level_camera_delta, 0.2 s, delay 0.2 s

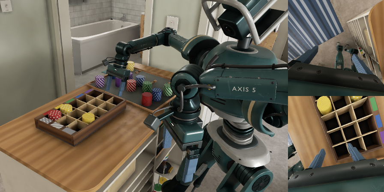R -117 535 1064, -20 95 -24, -79 -1 62, 72. L 104 407 455, 0 100 0, -31 0 95, 110. Base. Camera 659, 3 46 89, 100 -6 0

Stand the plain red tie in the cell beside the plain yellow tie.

R607501559504464496500 L500500500500500500500 B500500500
